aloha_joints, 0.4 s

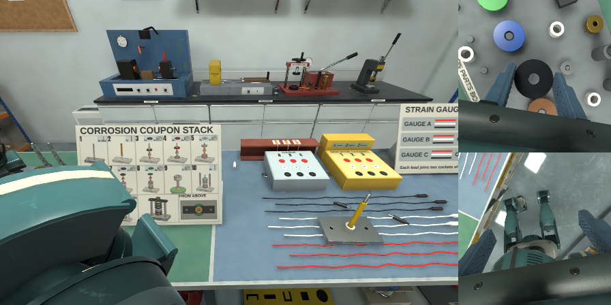R joints 132 30 -80 93 -49 115 -104, 335 -110 449, 0 0 -100, 0 -100 0, 110. L joints 102 120 -106 37 -101 55 22, -86 904 73, -10 48 -87, 98 18 -1, 49. Torso joints 394. Base. Head 44 34. Camera 93 62 501, 60 57 -56, 69 -72 0
[1.780, 2.094, -1.842, 0.638, -1.758, 0.956, 0.386, 0.44, 2.300, 0.516, -1.399, 1.615, -0.847, 2.010, -1.815, 1.00, 0.394, 0.000, 0.000, 0.000, 0.766, 0.595]

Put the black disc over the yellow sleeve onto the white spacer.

[1.575, 2.045, -1.597, 0.743, -1.701, 1.111, 0.295, 0.37, 2.300, 0.517, -1.399, 1.616, -0.847, 2.010, -1.816, 1.00, 0.394, 0.000, 0.000, 0.000, 0.766, 0.595]
